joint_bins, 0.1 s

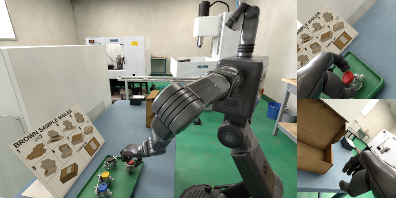R joints 30 65 -59 129 3 -56 73, 426 -233 943, 35 4 -94, 93 10 35, 21, tips 15 29 124, 21 64 125, 4 65 126, -13 66 121, -28 67 109. L joints 9 94 -67 118 -32 -38 126, 318 453 860, 26 4 -97, -95 -16 -26, 47, tips 15 -15 124, 24 -78 125, 6 -77 125, -10 -40 66, -21 -39 60. Torso joints 376. Base. Camera -150 851 1409, 61 -71 -34, -76 -65 -2

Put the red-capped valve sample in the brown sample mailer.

128 128 128 128 128 128 128 56 128 128 128 128 128 128 128 128 128 128 128 128 128 128 128 128 128 128 128 128 128 128 109 128 126 128 128 130 128 128 130 128 128 128 128 128 128 128 128 128 128 128
